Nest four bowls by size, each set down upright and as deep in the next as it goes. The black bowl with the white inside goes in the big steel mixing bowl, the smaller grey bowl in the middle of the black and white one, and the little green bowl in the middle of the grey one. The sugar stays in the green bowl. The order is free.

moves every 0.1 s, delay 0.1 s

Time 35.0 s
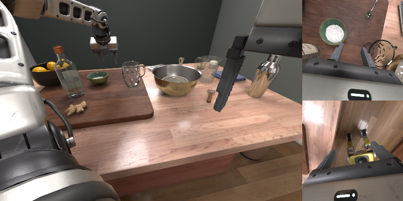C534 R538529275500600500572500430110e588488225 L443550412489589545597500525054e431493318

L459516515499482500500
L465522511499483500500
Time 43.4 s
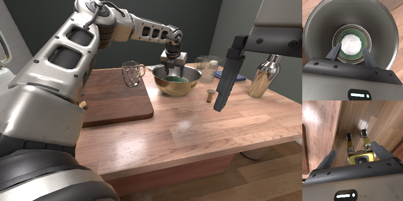C534 R538529275500600500572500430110e588488225 L533562403521590539589500454081e469505335

L487458474500500500516
L488463477
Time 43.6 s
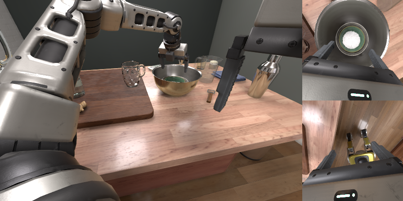C534 R538529275500600500572500430110e588488225 L530552397521589540589500454110e463499332

L491473483499500501500
L494484490
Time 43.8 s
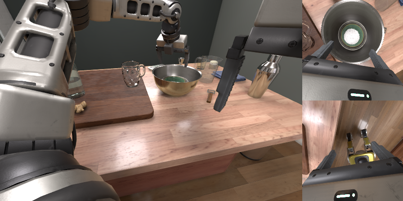C534 R538529275500600500572500430110e588488225 L528544392521589540589500454110e458494329

L498493496
hold
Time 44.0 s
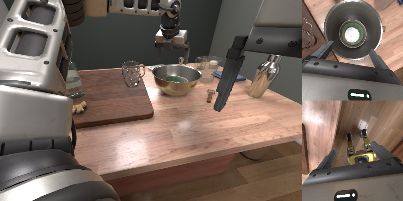C534 R538529275500600500572500430110e588488225 L527542390520590539589500454110e457492328

hold
hold
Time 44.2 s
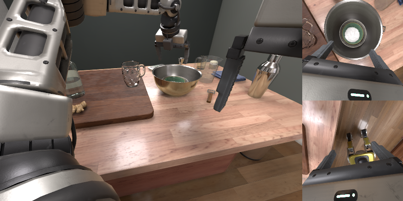C534 R538529275500600500572500430110e588488225 L527542390520590539589500454110e456492327

L500500500
hold
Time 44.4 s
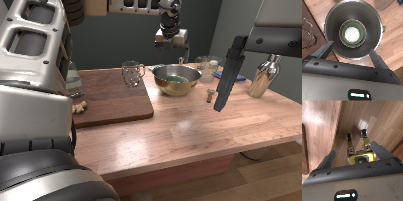C534 R538529275500600500572500430110e588488225 L527542390520590539589500454110e457492327

hold
hold
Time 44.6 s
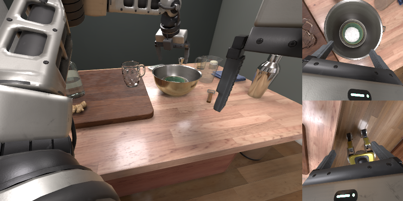C534 R538529275500600500572500430110e588488225 L527542390520590539589500454110e457492327

hold
hold
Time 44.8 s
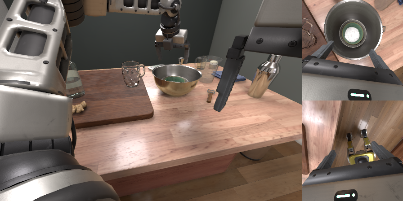C534 R538529275500600500572500430110e588488225 L527542390520590539589500454110e457492327

done
